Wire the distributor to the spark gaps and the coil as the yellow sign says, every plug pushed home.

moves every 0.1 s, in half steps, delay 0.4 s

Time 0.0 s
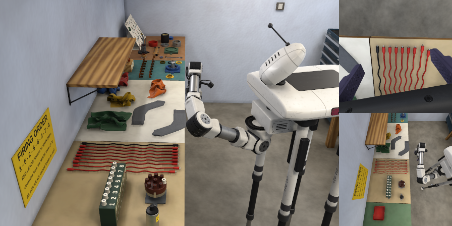C529 R533730662500600501520501402110e532702577

hold
R500494500
R500480500e500482500
R500462500e500464500
R500450500e500450500
R500448500e500450500
R500452500e500452500
R500462500e500458498
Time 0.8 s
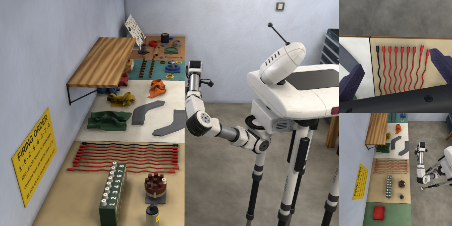C529 R533727662500600501520501402110e532701577

Re500474498
hold
hold
hold
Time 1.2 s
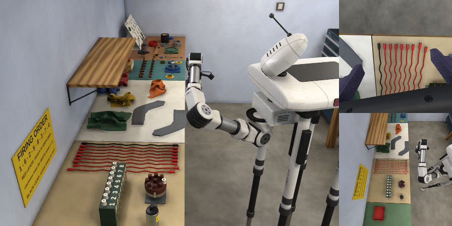C529 R533717662500600501520501402110e532691577

hold
hold
R501498504502500500500
R502496512506498499500
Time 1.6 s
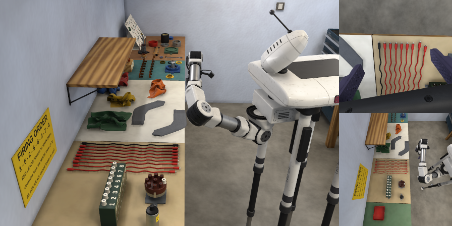C529 R533716662500600501520501402110e532688577

R504494526512494500500
R508488539520492499500
R512482555528488498500e498502500
R515474569536486495500
R518464580543484493500e500500500
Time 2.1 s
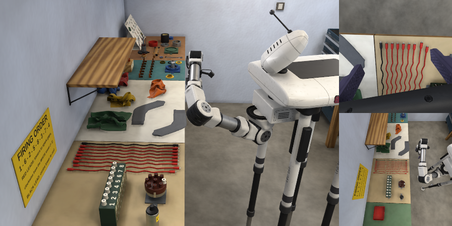C529 R533715663500600502521502402110e532688577

R522450590549482490500
R527434595554480486500e500500500
R531416598560480481500e496504503
R535396598565480474500e498504500
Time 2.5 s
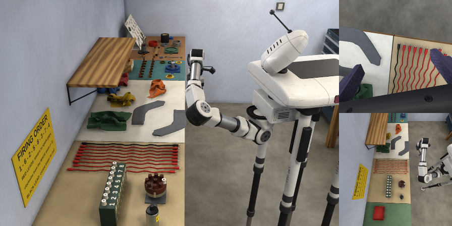C529 R535711675502597523530522407110e531688578

R541376593568482469500e496506503
R543358584571484465500e494508503
R547340570574488458500e494508503
R548326549576494454500e494508501
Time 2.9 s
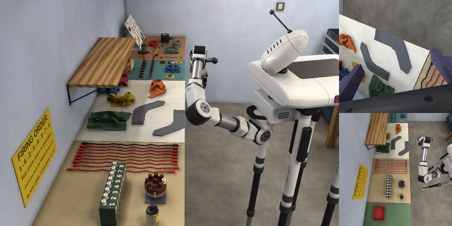C529 R541697694505581558545550426110e531688579

R549316527575500450500e494508503
R547310505573506448500
R546310483571512447500
R542312459571518447500
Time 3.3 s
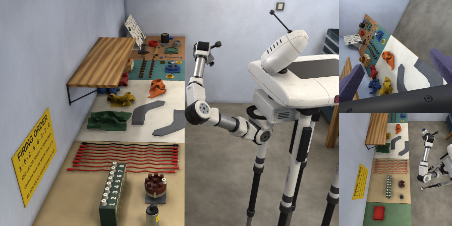C529 R549673709513549586563563455110e530689580

R537320438569522449500
R530332418565526451500
R524350405560530456500
R518368396556532459500e491512509
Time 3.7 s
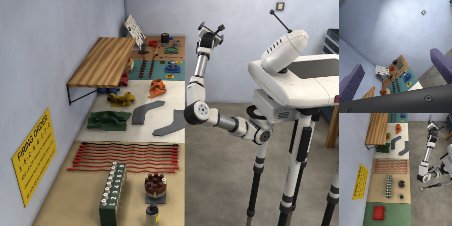C529 R559631710525489596586549484110e529690581

R512386393553534463500e495508507
R510404395548532470500e497504505
R507422400543530475500e497504505
R500438409537528478500e497504505
